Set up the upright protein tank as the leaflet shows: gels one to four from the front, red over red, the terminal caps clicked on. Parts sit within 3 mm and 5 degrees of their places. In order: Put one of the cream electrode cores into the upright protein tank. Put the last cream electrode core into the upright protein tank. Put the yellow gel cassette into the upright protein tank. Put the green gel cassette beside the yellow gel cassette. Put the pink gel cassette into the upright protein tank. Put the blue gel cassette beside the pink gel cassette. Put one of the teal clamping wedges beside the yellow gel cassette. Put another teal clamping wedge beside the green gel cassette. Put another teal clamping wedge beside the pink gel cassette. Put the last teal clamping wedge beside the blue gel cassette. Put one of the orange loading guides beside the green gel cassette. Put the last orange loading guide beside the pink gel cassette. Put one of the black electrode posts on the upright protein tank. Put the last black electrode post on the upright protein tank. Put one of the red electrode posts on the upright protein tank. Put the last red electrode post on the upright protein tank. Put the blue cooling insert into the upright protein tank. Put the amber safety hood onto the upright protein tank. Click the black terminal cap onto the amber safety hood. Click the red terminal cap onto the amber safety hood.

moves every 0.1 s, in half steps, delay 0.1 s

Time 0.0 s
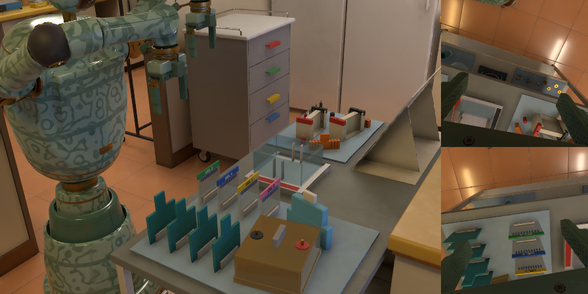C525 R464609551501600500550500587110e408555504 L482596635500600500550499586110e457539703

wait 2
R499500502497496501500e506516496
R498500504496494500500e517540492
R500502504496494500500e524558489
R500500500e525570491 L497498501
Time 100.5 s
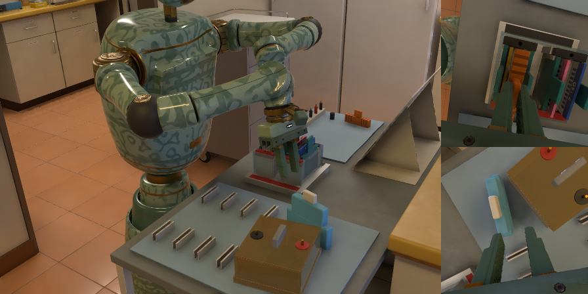C525 R536634494515597480422499437027e457592490 L535636578510599514581500441007e567583633

hold
L499502502
L499506502501500498500e499510497
L499508502
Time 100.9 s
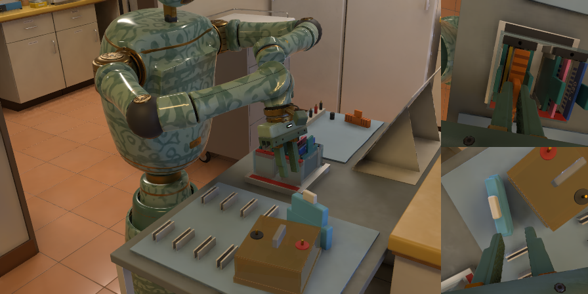C525 R536634494515597480422499437027e457592490 L535636578510599513581500441007e567583633

L500508500
L500508500
L500510500
L497522501
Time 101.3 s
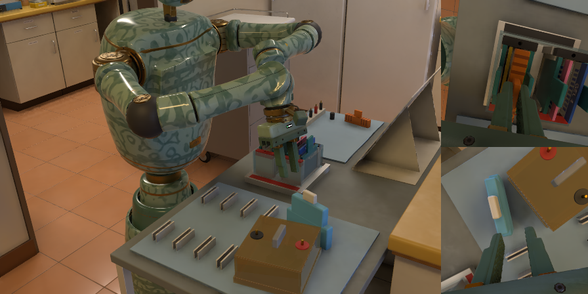C525 R536634494515597480422499437027e457592490 L535638578511598514581499441007e567585632

L497534501
L499536502
L499528502
L499514502
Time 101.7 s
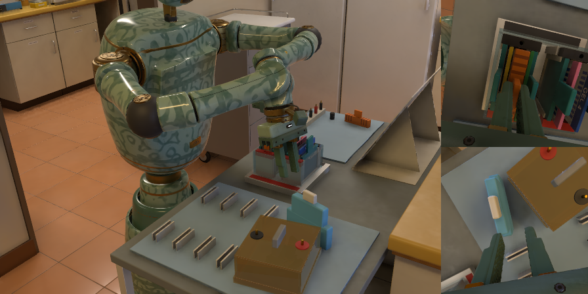C525 R536634494515597480422499437027e457592490 L535645578511598514581500441007e567591632

hold
hold
hold
L500500500500498500510
L500500500500498500506
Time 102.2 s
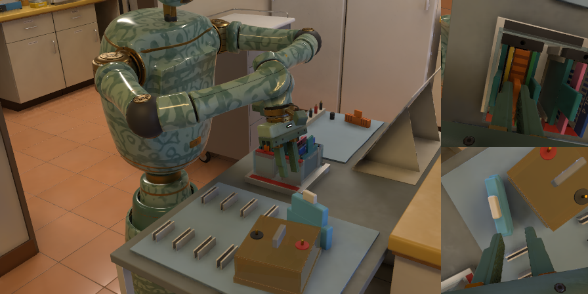C525 R536634494515597480422499437027e457592490 L535646578510599513581499441007e567592633

L500500500500500500500
hold
L499486502
L499464502
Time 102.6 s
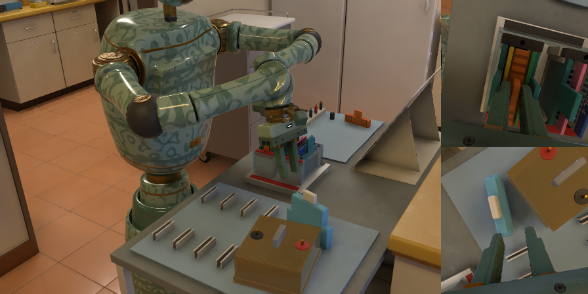C525 R536634494515597480422499437027e457592490 L535646578510599514581500442013e567591633

L511450511500494500500e506466516
L532450531497486501500
L554466556497476501500
L573492573497468501500
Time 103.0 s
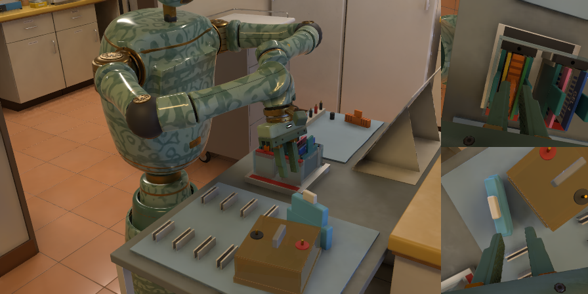C525 R535634494515597481422499437027e457592490 L538638581510599513584499446013e568585637

L581508580497462501503
L584514584499462502500e509518611
L584514584500462500500e501520605
L582514583500462500500
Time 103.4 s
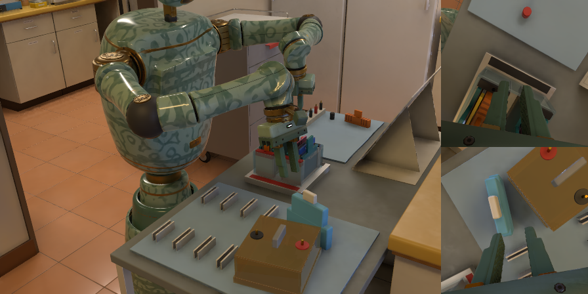C525 R536634494515597480422499437027e457592490 L555638597505599513595499469016e572586659

L582514583500462500500
L584514584500462500500
L582514583500462500503
L582514583500462500500
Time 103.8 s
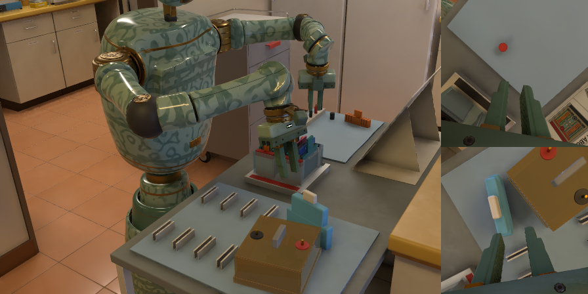C525 R536634494515597480422499437027e457592490 L573641614500599512600500497016e569589680

L583514581502462501500
L582514583502462501500
L582514583503462499503
L583512581503462499500
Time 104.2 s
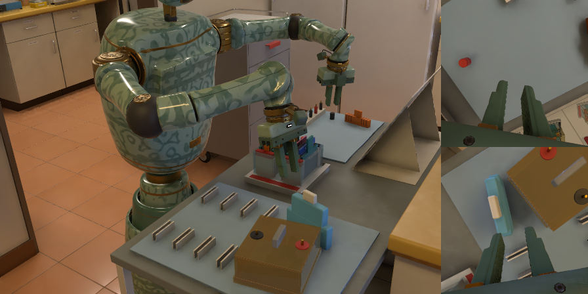C525 R536634494515597480422499437027e457592490 L590644632495599512597502525019e565590692

L581514580503462499500
L581514580504462500500
L579518580504464500500
L575526573504466500500
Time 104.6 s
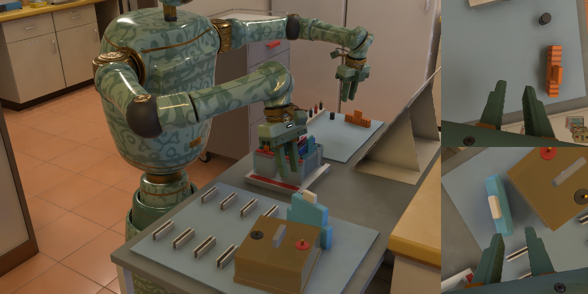C525 R536634494515597480422499437027e457592490 L608647649491599512586501551022e564592695

L554538556503474499503
L529550528
L509542508501496498500
L501520498
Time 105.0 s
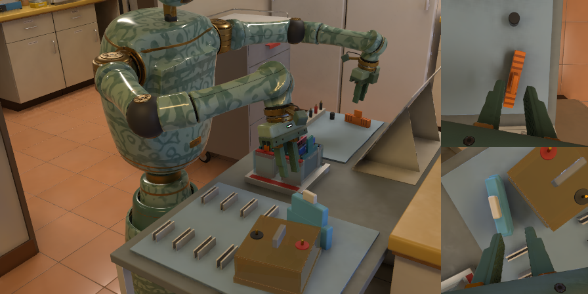C525 R536634494515597480422499437027e457592490 L620655661488599512575501566025e565595692

L500504496
hold
hold
hold
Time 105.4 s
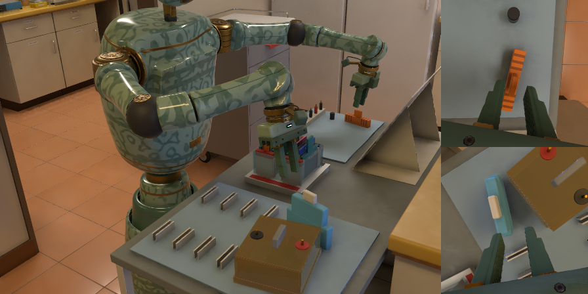C525 R536634494515597480422499437027e457592490 L620658661488599512575501567025e565596691

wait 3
L497498501
hold
hold
L500498500
hold
L500500500
L500516500501500498500
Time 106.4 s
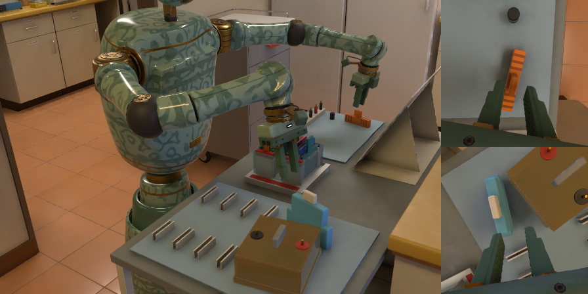C525 R536634494515597480422499437027e457592490 L620658661489599512575501566025e565596691

L501532498
L501540498
L500538500
L497522501
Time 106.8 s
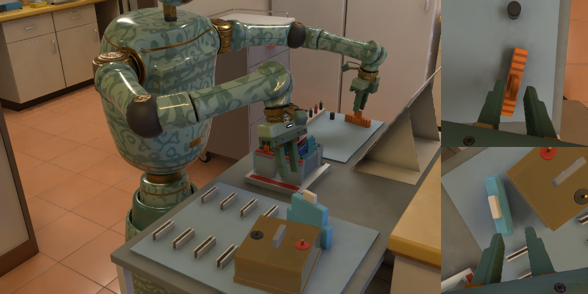C525 R536634494515597480422499437027e457592490 L621663660489599512575500567025e565598690

L497508501500500500475
hold
L500498500
hold
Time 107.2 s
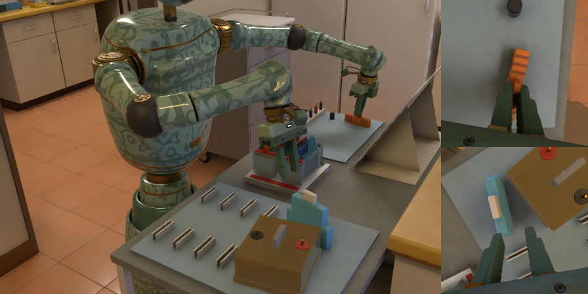C525 R536634494515597480422499437027e457592490 L620667660489599512575500567007e565600690

L500494500
L497472497500502500500
L493448491500504500500
L477434468498512499500
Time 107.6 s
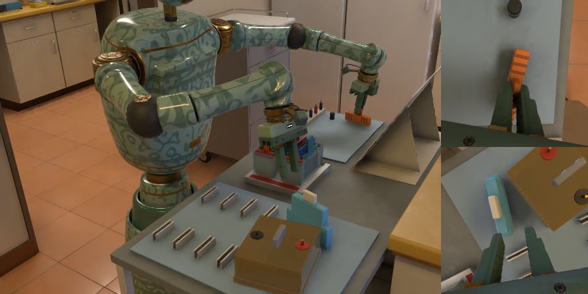C525 R536634494515597480422499437027e457592490 L620663660489599512575500566007e565599690

L459434443498522499500
L444446422497532501500
L438460410497536501500
L434466404497538501500
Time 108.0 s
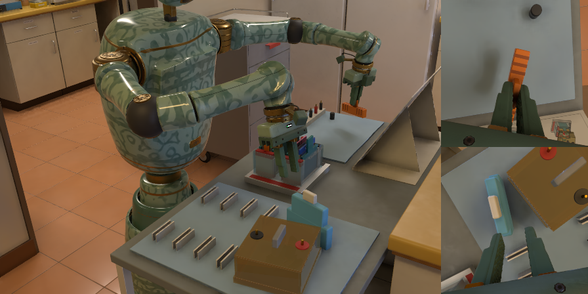C525 R536634494515597480422499437027e457592490 L611651647493599513586500551007e565594692

L432468404497538501500
L432468404497538501500
L433468402497540501500
L432468404498540499500
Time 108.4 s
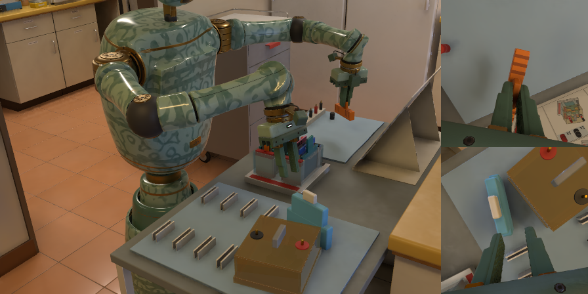C525 R536634494515597480422499437027e457592490 L597644627497599513597500525007e567592686

L432468404498538499500
L432468404500538500500
L432466404500538500500
L432466404500538500500
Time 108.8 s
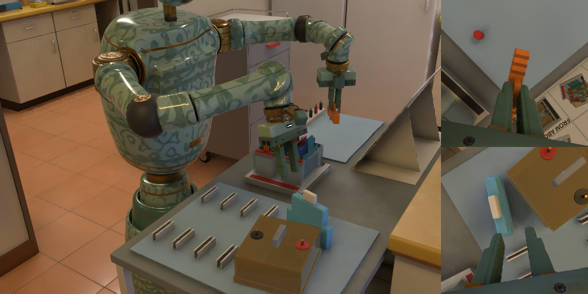C525 R536634494515597480422499437027e457592490 L581636604502599513600499493007e571587668

L432468406500538500500
L433468406503538499500
L433466406503538499500
L432466406502538501500
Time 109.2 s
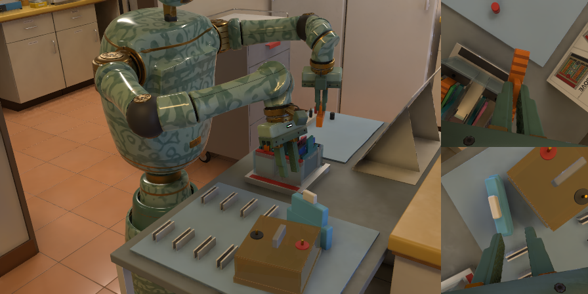C525 R536634494515597480422499437027e457592490 L567630584506599514594499466007e570582648

L433472408500538500500
L441498418501534498500
L454526435501526498500
L473544462500516500500e488544458
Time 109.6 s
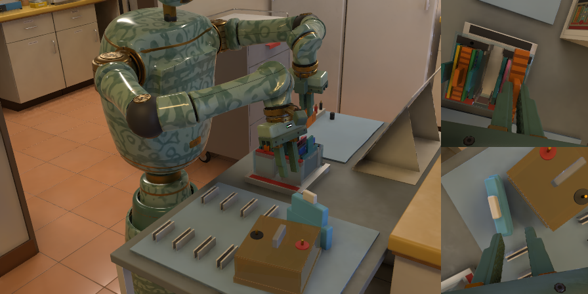C525 R535634494515597480422499437027e457592490 L556628568510598514584499445007e566579633

L490546487
L500530500
L499510502
hold
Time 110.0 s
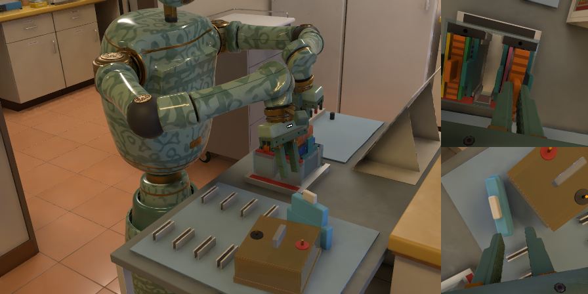C525 R536634494515597480422499437027e457592490 L554635565510599513581499442007e565587627

L499500502
hold
hold
hold
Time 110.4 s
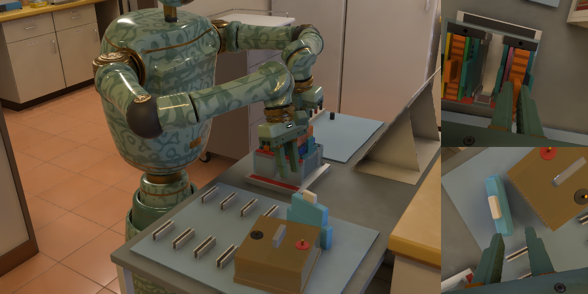C525 R536634494515597480422499437027e457592490 L554636565510599513581499442007e565587627

L501498503
hold
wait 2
L498504499
L498508499
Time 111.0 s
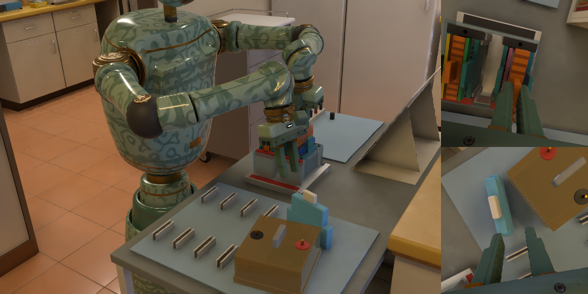C525 R536634494515597480422499437027e457592490 L554636565510599513581499442007e565587628

L500508500
L500506500
L499506502
L497510501
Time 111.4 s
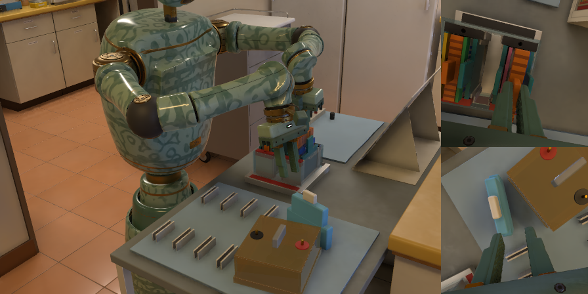C525 R536634494515597480422499437027e457592490 L554637565510599513581499442007e565589628

L497524501
L500536500
L500534500
L499526502
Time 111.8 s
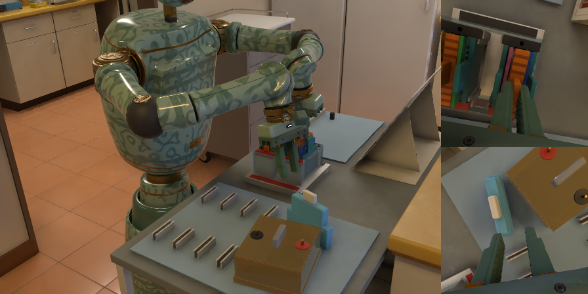C525 R536634494515597480422499437027e457592490 L554642565510599513581500442007e565592628

L497514501
hold
hold
L499500502500498500510
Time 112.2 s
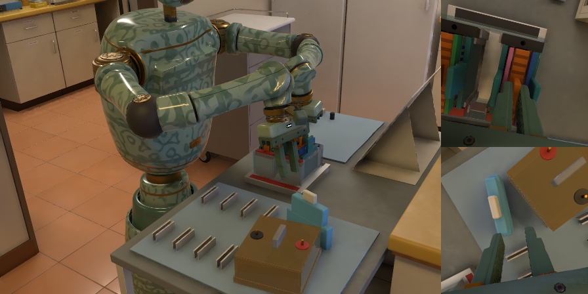C525 R536634494515597480422499437027e457592490 L554646565510599513581499442007e564595628

L499500502500498500506
L500500500500500500500
L500500500
hold
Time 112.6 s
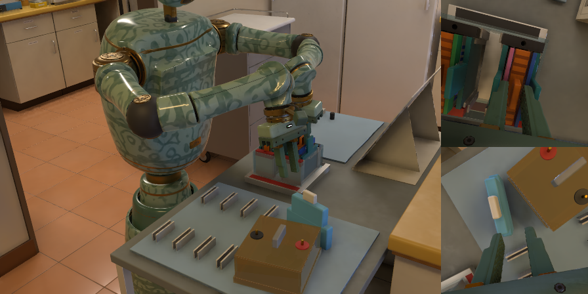C525 R536634494515597480422499437027e457592490 L554646565510599514582499442017e564595628

hold
hold
hold
L499494502
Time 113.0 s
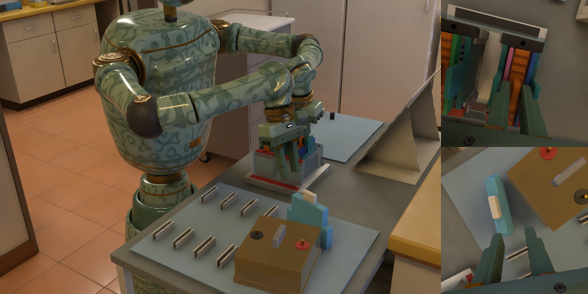C525 R536634494515597480422499437027e457592490 L554646565510599513581499442013e564595628

L499474502
L499452506
L506448533497500501500
L516458565497500501503e526478567
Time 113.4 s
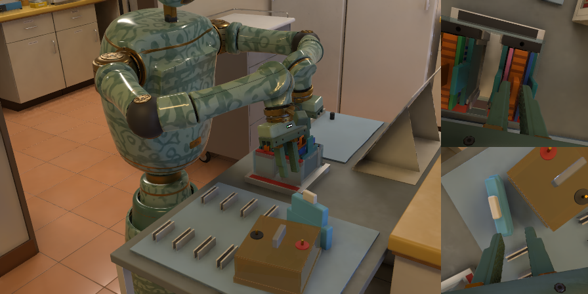C525 R536634494515597480422499437027e457592490 L554641565510599513581499442013e565591628

L523482595497500503500e531498596
L526504611497500503500e527514614
L528514618496500505500
L528516618498500506503
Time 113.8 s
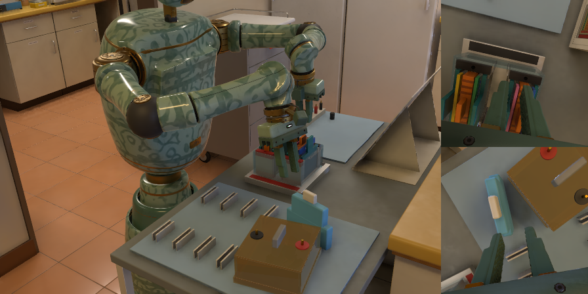C525 R536634494515597481422499437027e457592490 L558637583509599510581498442016e571589647

L525516619498500504500
L525516619498500504500
L527516620497500503500
L527518620497500503504
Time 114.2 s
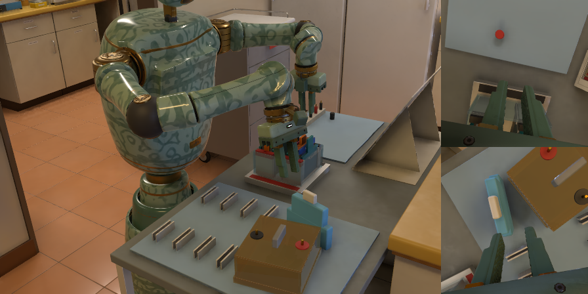C525 R536634494515597481422499437027e457592490 L564640608507600507581499442019e570593675

L529516621498500504500
L527516620498500504500
L527516620497500503500
L528516618497500503503
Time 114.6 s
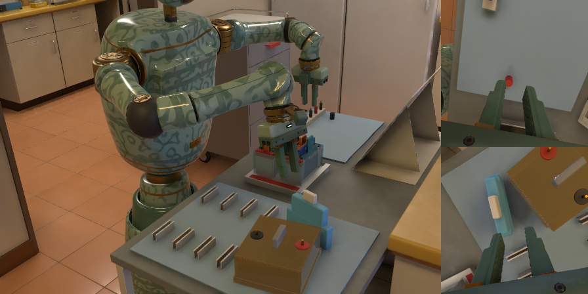C525 R536634494515597480422499437027e457592490 L570644633504600504581499442023e560595702

L528514618497500503500
L526516618497500503500
L524522612497500503500
L522532601
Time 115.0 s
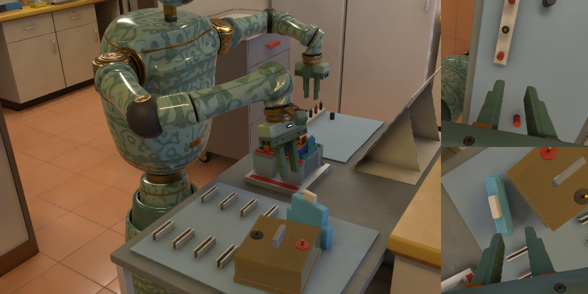C525 R536634494515597480422499437027e457592490 L576647658502600501581499442026e542589722

L513544566499500502500
L505550528499500502503
L501534507
L500512500
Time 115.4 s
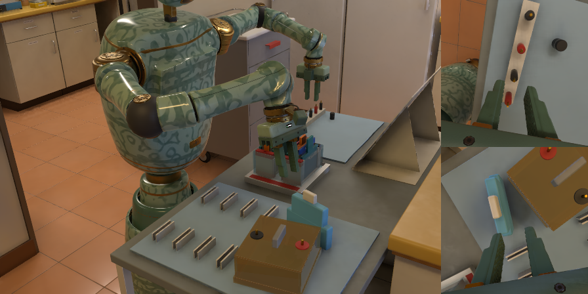C525 R536634494515597480422499437027e457592490 L579657672499600499581500442029e535586727

L498500499501502498500
hold
hold
hold
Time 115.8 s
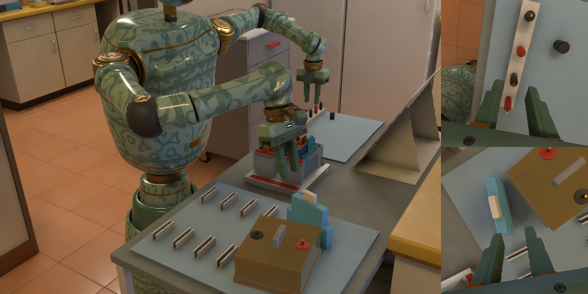C525 R536634494515597480422499437027e457592490 L579658672500600499581499441029e535586727

hold
hold
L498498499
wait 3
L498514499500498500500
L498528499
L500538500
